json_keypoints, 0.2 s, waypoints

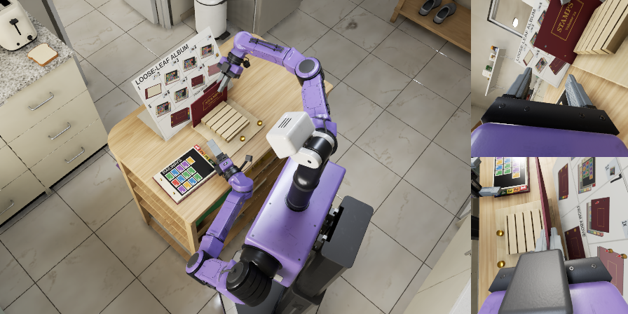R 555 -455 132, 16 67 -73, 97 -25 -1, 8. L 445 -211 95, 88 -47 5, -8 -25 -97, 67. Base. Camera 19 495 1453, 21 -45 -87, -88 -47 3
{"right": {"points": [535.7, -535.1, 219.8, 541.5, -451.8, 132.4, 568.6, -458.7, 132.2]}, "left": {"points": [339.4, -153.9, 89.3, 441.5, -221.4, 52.8, 448.6, -199.8, 137.0]}, "base": [0.0, 0.0, 0.000]}

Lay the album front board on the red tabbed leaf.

{"right": {"points": [536.1, -535.4, 227.4, 546.4, -453.2, 140.1, 565.8, -458.1, 140.0]}, "left": {"points": [335.9, -149.5, 91.8, 439.4, -213.4, 77.0, 442.0, -200.7, 125.6]}, "base": [0.2, 0.0, 0.001]}
